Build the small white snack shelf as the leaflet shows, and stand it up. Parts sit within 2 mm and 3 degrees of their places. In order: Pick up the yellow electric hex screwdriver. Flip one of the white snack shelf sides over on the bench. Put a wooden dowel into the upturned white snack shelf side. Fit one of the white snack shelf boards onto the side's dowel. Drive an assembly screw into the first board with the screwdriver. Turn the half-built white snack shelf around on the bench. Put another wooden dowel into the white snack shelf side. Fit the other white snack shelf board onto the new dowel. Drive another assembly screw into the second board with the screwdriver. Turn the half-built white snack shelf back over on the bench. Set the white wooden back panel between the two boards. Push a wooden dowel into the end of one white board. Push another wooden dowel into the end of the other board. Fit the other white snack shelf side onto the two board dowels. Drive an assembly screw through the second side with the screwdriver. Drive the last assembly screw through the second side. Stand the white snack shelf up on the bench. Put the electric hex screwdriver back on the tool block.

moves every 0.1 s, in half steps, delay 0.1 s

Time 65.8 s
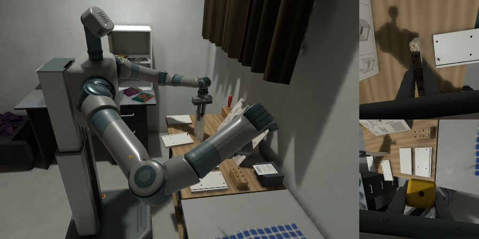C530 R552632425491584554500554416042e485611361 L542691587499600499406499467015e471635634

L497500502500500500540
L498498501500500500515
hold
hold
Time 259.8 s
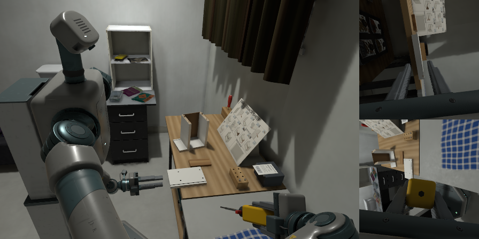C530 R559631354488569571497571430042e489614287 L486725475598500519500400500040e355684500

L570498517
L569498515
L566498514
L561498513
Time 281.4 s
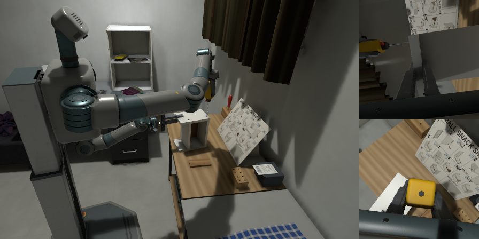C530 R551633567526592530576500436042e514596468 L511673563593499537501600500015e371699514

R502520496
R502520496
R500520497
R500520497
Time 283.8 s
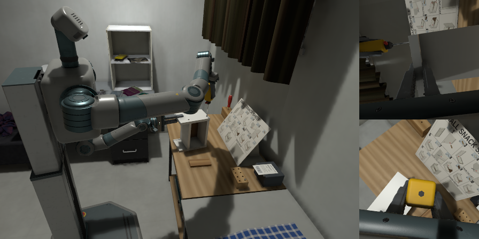C530 R551636567525592530577499437042e514598468 L511673563593499537501600500015e371699514

hold
hold
R501522494
hold
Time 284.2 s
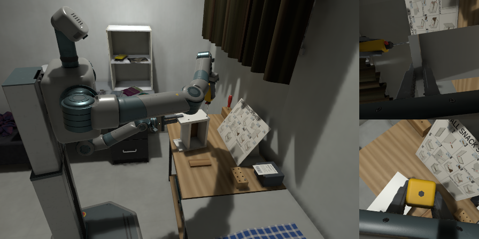C530 R551637567525592530578500437042e514599468 L511673563593499537501600500015e371699514

R502522496
hold
R500522497
hold
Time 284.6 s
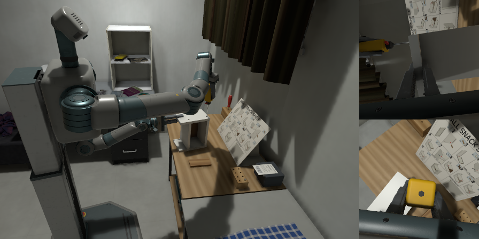C530 R551637567525592530578500437042e514599468 L511673563593499537501600500015e371699514

hold
R502522496
R502524496
hold
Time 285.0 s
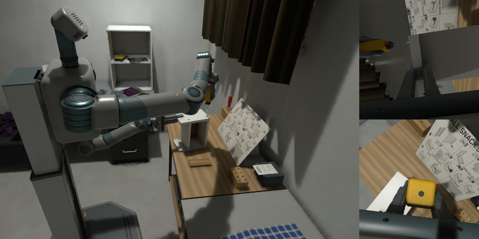C530 R551637567525592530578499437042e514599468 L511673563593499537501600500015e371699514

hold
hold
hold
R502522496
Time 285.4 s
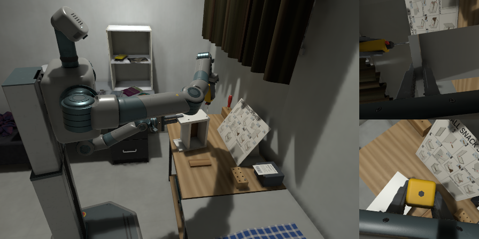C530 R551638567525592530578499437042e514599468 L511673563593499537501600500015e371699514

R502524496
hold
hold
L499498498499498498500
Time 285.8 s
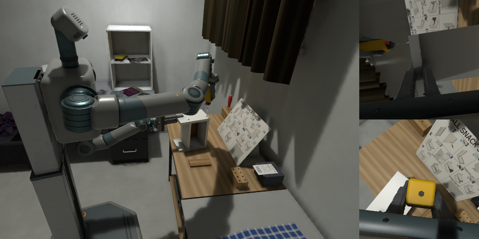C530 R551638567525592530578499437042e514599467 L511673563593500536500600500015e371699515

R502522496
R502522496
R502522496
hold
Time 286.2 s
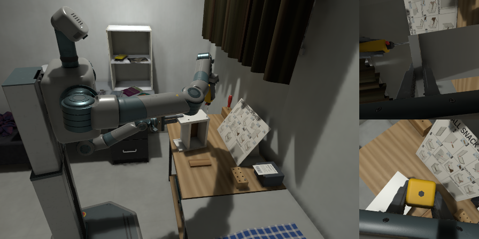C530 R551638567525592530578499438042e514600467 L511673563593500536500600500015e371699515

R501522494 L499498498
hold
hold
R502522496
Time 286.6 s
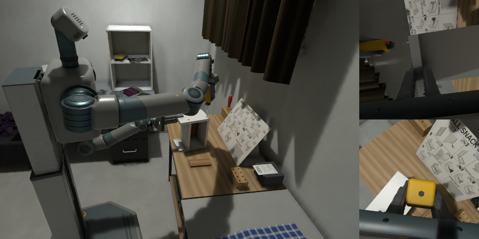C530 R551638567525592530578499438042e515600467 L511673563593500536500600500015e371699515

hold
R502516496
R502504496
R502496496498506501500
R500496497498500501500
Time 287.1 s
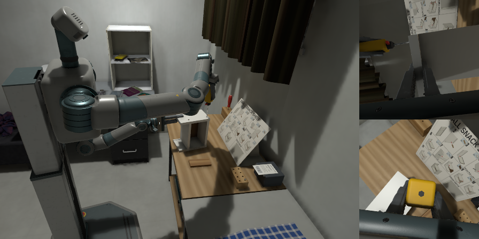C530 R551639567524592530578500438042e515600467 L511673563593500536500600500015e371699515

R498494497500494500500
R496494498500488500500
R495492496499484498500
R496490498499484498500
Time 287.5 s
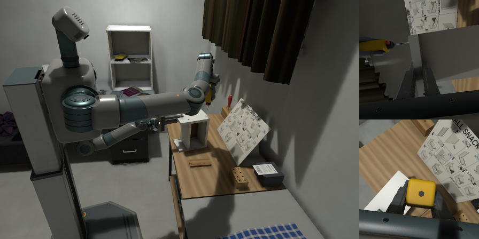C530 R551638567522592531582500442042e515599467 L512673563593500536500600500015e371699514

R498486497499488498500
R498484497
R498486497
R496490498
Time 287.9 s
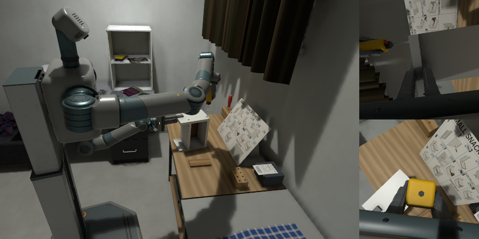C530 R551637567521592532585499447042e515598466 L512673563593500537500600500015e371699514

hold
hold
R507478478500506500500
R519468457500512500500
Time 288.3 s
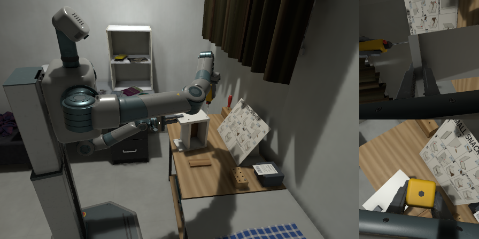C530 R551636567521592532585499447042e515598466 L512673563593500537500600500015e371699514

R534482427501522502500
R546512406501530502500
R552536393501534502500e528540419
R554542389500534500500e524546419
